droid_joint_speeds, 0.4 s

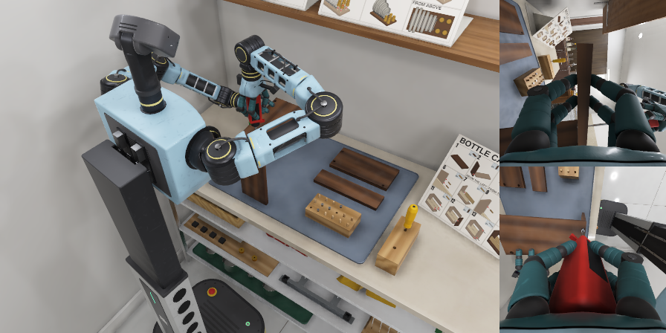R joints 101 32 -80 116 106 -99 -104, 361 -58 445, 0 1 -100, -98 -18 0, 15, tips 20 -15 128, 19 16 129, -19 18 129, -19 -18 130. L joints 74 37 -117 71 -146 -59 34, 529 38 301, 14 -99 7, -10 5 99, 9, tips 18 13 130, 19 -12 130, -19 -12 130, -19 12 130. Torso joints 925. Base. Camera -395 -849 1291, 47 53 -71, 69 -72 -8

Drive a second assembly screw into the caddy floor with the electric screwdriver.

[0.02, 0.00, 0.02, -0.01, 0.03, -0.02, 0.00, 1.00, 0.000, 0.000, 0.000, 0.000, 0.000, 0.000, 0.000, 0.000, 0.000, 0.000, 0.000, 0.000, 0.00, 0.00, 0.00, 0.01, 0.00, 0.00, 0.00, 1.00, 0.000, 0.000, 0.000, 0.000, 0.000, 0.000, 0.000, 0.000, 0.000, 0.000, 0.000, 0.000, 0.000, 0.000, 0.000, 0.000]
